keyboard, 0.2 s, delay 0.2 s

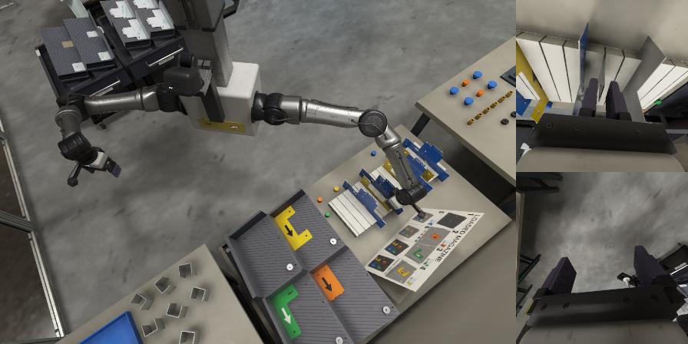R -664 934 497, 0 100 0, -98 0 20, 94. L 501 1275 452, -12 98 13, -83 -3 -56, 17. Base. Camera 1385, -7 89 44, 100 8 0

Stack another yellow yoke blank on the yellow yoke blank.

L> f1 x17
